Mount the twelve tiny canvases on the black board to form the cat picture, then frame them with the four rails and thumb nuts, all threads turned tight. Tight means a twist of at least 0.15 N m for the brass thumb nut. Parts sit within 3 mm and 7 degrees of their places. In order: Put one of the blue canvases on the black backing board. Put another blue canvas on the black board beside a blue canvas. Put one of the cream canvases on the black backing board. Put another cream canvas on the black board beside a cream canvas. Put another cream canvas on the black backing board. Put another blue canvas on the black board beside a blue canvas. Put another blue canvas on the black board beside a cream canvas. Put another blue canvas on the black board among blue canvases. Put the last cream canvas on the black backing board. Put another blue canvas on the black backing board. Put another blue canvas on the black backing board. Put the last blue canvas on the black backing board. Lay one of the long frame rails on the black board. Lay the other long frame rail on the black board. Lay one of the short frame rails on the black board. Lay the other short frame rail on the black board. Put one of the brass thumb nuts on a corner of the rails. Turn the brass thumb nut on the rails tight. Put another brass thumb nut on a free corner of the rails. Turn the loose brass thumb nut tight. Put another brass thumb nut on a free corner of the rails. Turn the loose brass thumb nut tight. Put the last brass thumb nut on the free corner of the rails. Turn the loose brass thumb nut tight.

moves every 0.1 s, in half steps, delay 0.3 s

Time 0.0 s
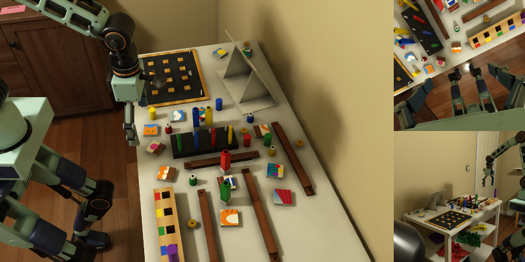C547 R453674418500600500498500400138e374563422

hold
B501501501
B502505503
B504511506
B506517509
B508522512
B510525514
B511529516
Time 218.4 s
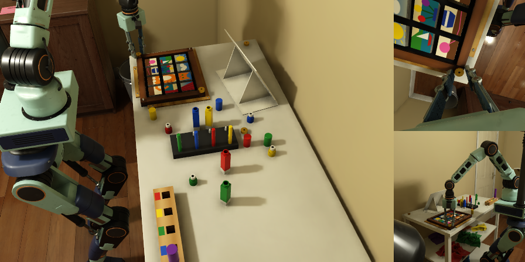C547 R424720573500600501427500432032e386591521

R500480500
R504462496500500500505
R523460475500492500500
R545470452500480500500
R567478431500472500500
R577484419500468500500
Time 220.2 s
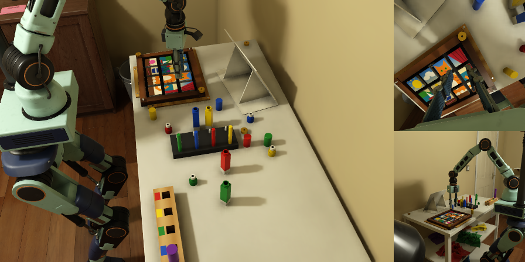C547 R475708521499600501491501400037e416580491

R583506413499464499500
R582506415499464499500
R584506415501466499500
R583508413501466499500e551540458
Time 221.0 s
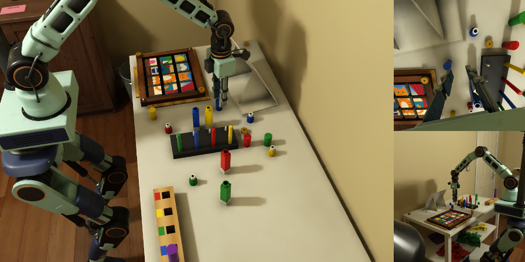C547 R512710483499600501543501410037e439592472

R539526460500484497500
R520526481499492499500
R509516495
hold
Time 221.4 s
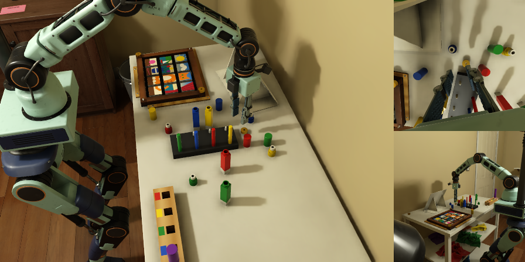C547 R527715466499600501563501422037e450605462

hold
hold
R499516501
R499532501
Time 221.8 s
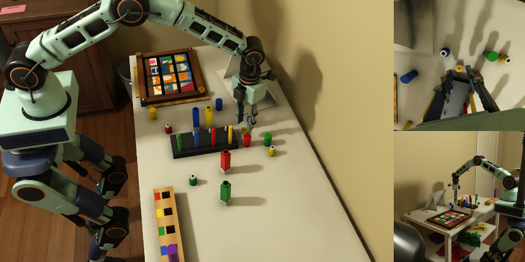C547 R530719464499600500566501425037e452609461

R499536501
R500528500500500497500
R500516500
hold
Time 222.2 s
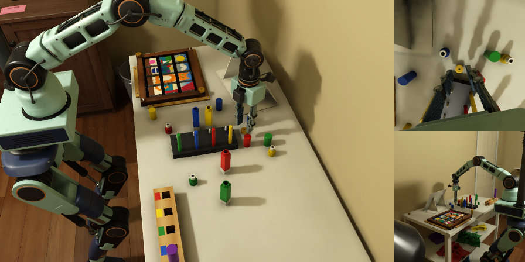C547 R530722464499600500566500425037e453610461

R500500500
hold
R500500500500500500471
R500500500
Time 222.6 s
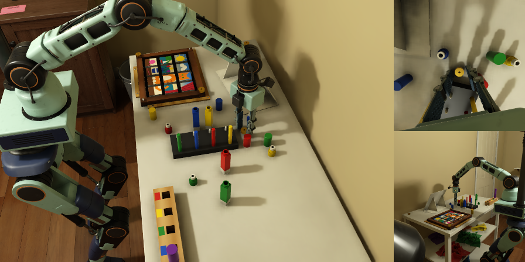C547 R530726464501600500566500425037e454612461

hold
hold
hold
hold
hold
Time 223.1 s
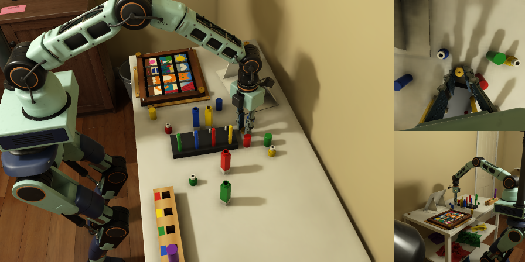C547 R530726464501600500566500425023e454612461

hold
R500478500
R497458503500496500500
R478452521500478500500
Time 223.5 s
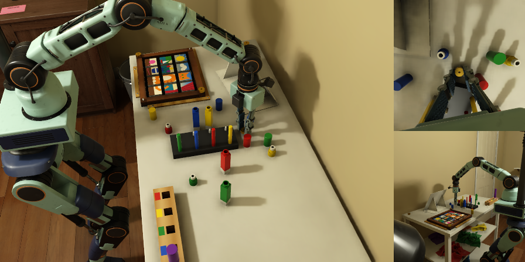C547 R530726464501600500566500425022e454612461

R455460543500458500500
R433468560499438501500
R417470570500422503500
R409474570501416501500
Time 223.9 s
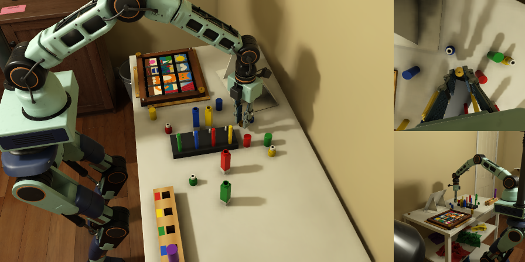C547 R527718467501600500574499433022e451606461

R405478565501416501500
R401482561500414503500
R397484557500412503500
R394486548501410501500
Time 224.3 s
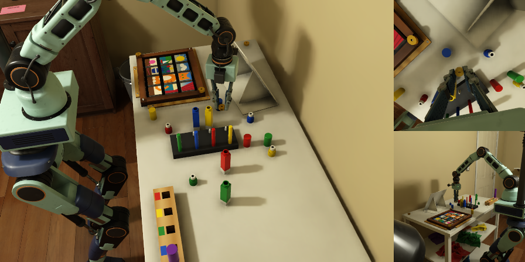C547 R508712482501600500599499485022e440592463

R390488544501410501500
R389490537500410503500
R386494531500410503500
R385496524501412501500
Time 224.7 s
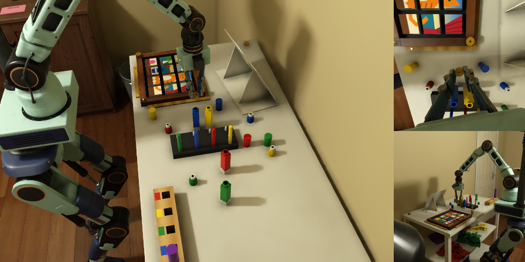C547 R485709493501600501586499551022e429581463

R384500517501412501500
R384504511500412503500
R387508505500416503500
R398512500500426503500
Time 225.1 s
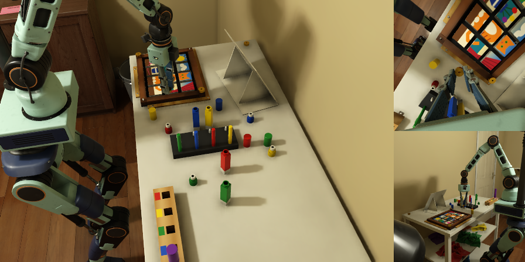C547 R460708500501600501535499594022e417573460

R414518496500440503500
R442524497500460503500
R470526498501480501500
R492518500501494501500
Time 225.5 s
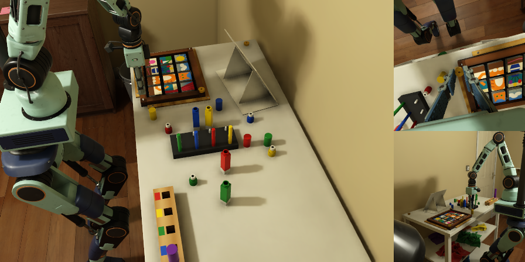C547 R436710500500600500475500597022e408568459

R497506500
hold
hold
R515504505
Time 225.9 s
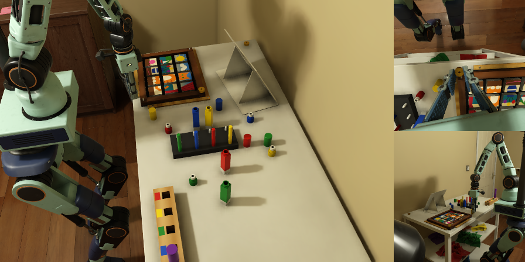C547 R430714500499600501462499592022e409568461

R531506509499500499500
R536510512
R532510511
R520510506
